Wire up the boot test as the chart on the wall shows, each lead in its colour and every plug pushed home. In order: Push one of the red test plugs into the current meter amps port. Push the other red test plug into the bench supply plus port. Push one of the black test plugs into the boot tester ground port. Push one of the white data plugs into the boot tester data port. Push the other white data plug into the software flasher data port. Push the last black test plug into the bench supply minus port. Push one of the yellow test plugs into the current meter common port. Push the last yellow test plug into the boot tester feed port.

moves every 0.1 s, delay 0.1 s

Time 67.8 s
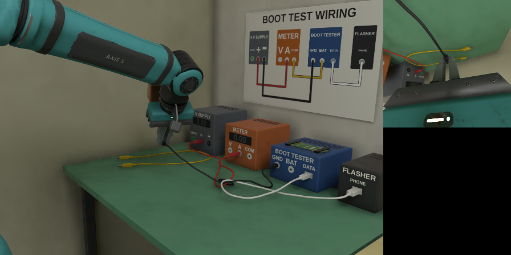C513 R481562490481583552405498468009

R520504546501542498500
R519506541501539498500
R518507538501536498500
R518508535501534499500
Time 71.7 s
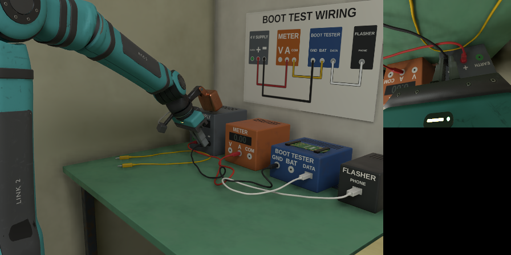C513 R511575529546582535439500579009

R506499504
R506499505
R506499504
R507499505
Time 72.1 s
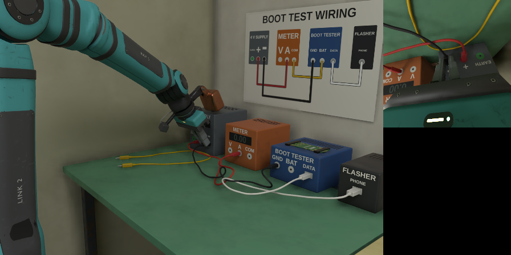C513 R512575530545582534439500580009

R508499506
R510499507
R500499499501500499500
hold
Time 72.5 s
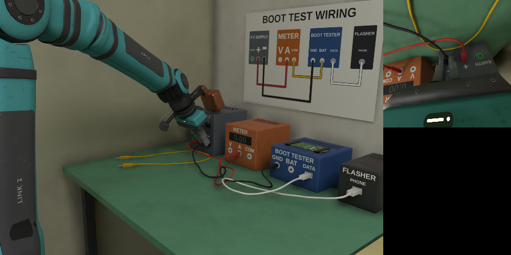C513 R512575530544583533440500580009

hold
hold
R501499500
hold
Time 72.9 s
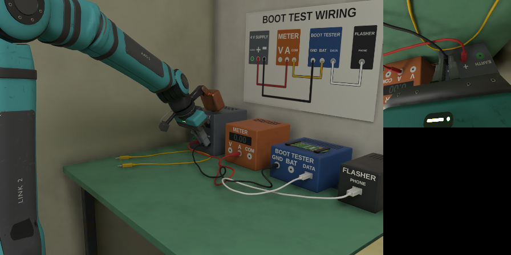C513 R512575530545583534440500580009

R502499500501500498500
R503499501
R505499502
R505499502501500498500
hold
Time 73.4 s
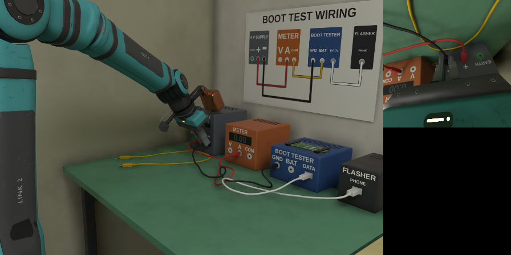C513 R512575530545583534439500580009

hold
R504499502
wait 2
R502499500
R501499499502500498513
R500499499
hold
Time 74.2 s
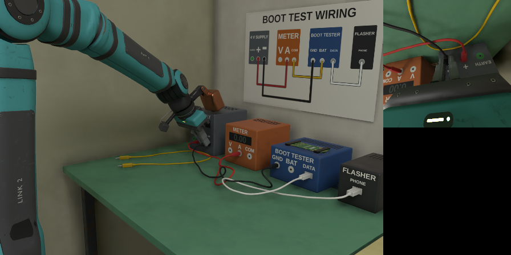C513 R512575530545582534439500580013

hold
R497495497500499499500
R492487494500497500500
R485478490500492500500
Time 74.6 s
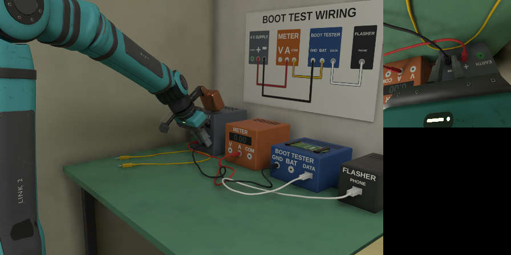C513 R512575530546582535439500580022

R477474488500482500500
R472476487500472501500
R471483489499466501500
R473487490499464501500
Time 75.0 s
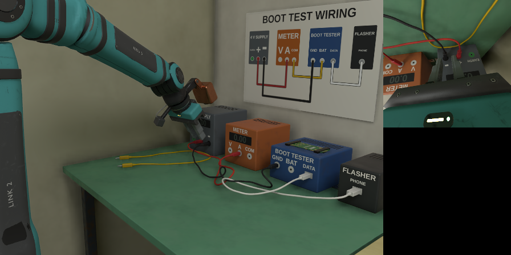C513 R506568527539582542426501568022

R474491492499463501500
R474493492499462501500
R473494491499460501500
R471495490499457501500
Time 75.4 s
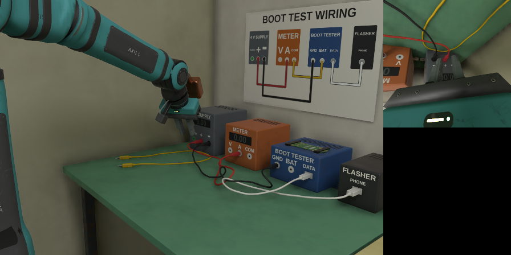C513 R496564524518583553405501530022

R470495488499454501503
R469497487499452501500
R469498485499451501500
R468499485498450501500
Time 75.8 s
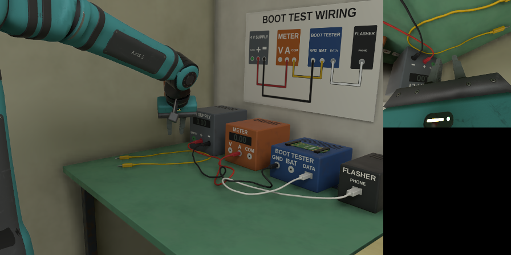C513 R487563520489584553402501478025

R469500484498450500500
R470502483498450500500
R471503482498451500500
R471505481498451500500
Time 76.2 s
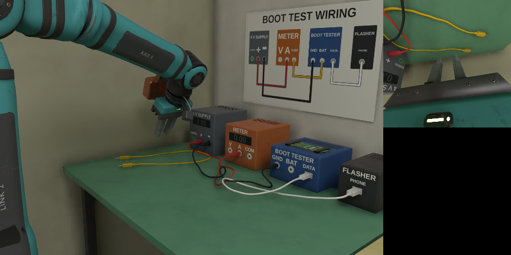C513 R476563516462585537431501428025

R472506481498451499500
R473508481499452499500
R476509482499455499500
R479512484499461500500
